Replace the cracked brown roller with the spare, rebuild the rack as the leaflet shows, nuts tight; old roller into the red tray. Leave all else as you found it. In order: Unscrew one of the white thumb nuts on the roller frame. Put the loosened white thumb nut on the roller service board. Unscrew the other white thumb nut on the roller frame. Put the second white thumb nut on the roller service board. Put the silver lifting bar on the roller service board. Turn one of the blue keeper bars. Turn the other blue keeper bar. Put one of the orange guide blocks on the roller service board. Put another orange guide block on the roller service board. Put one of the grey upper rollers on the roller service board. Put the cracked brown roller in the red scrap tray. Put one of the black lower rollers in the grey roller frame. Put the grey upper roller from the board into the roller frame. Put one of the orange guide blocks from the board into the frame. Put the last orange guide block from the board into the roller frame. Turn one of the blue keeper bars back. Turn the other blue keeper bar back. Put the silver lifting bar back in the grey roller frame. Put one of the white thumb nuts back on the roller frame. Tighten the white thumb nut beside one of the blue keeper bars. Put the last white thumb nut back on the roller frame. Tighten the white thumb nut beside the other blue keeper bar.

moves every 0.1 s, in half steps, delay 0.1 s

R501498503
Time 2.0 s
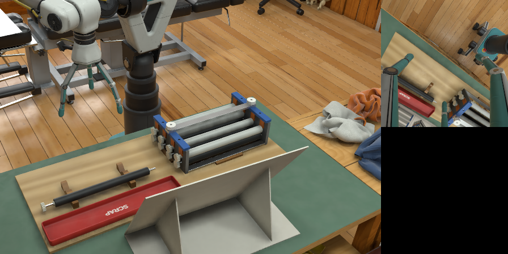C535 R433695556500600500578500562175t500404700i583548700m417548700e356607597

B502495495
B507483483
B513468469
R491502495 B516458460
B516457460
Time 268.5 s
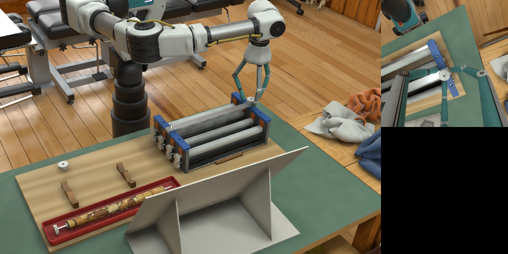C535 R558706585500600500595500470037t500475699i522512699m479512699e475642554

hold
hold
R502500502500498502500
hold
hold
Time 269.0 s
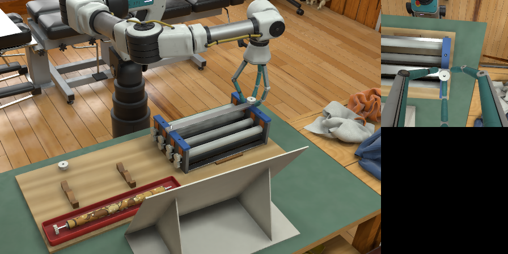C535 R558706585500600500600500508037t500475699i522512699m479512699e475642554

hold
R498496502500504498500t500502500i498499500m502499500
R498496502500514498500t500504500i496498500m504498500
R498496502498550498500t500504500i496498500
R500498502500588500500t500504500i496498500m504498500
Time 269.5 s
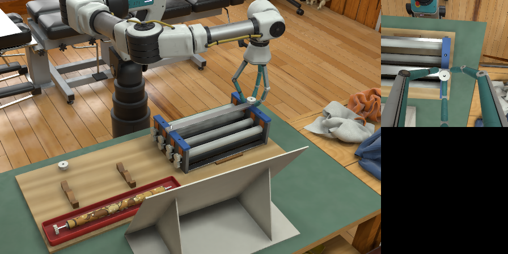C535 R558706585500600500600500504031t500478699i519511699m481511699e475642553

R502498502500616500500t500504500i496498500m504498500
R502498502500628500500t500504500i496498500m500499500
R502498502500630500500t500501500i498500500m501498500
R501498504498630500500t500510496i487494495m512492495
R502500502500630500500t500517494i477488491m522487491
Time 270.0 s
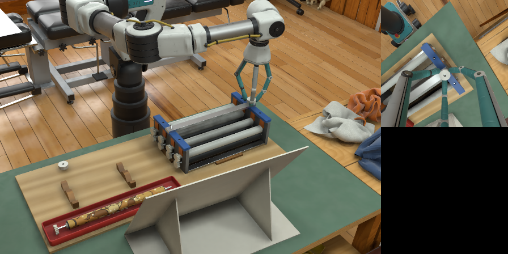C535 R558706585500600500574500433026t500481700i518509700m483510700e475642553

R502498502500630500500t500517494i477488491
R502498502500632498500i477488491m521488492
R502498502498632500500t500517494m522488491
R500498502498630500500i477487490m523488491
R500498502500630500500t500520493i474485488m526487489
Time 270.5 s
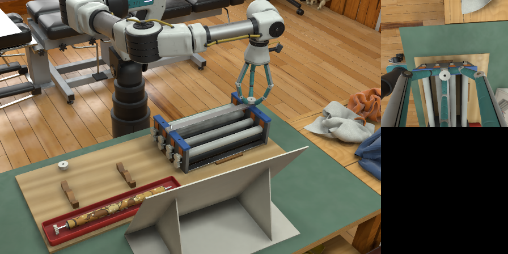C535 R558706585500600500486500401022t500483699i516509699m485508699e475641553

R500498500500630500500i473485488
R500498500500632500500i472485488m526486489
R500498500500632500500t500523492i469483486m529485487
R500498502500630500500
R500498502500630500500e500506500
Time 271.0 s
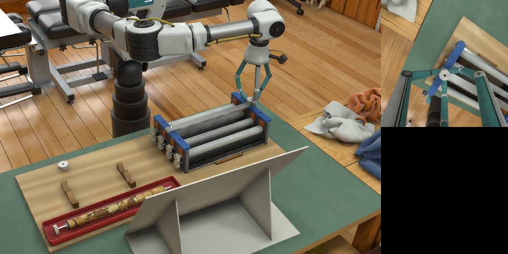C535 R558706585500600500410500456022t500483698i516508699m485509699e475641553

R500498502500630500500
R498498502500632500500
R498498502500630500500
R498498502500630500500
R498498502500630500500
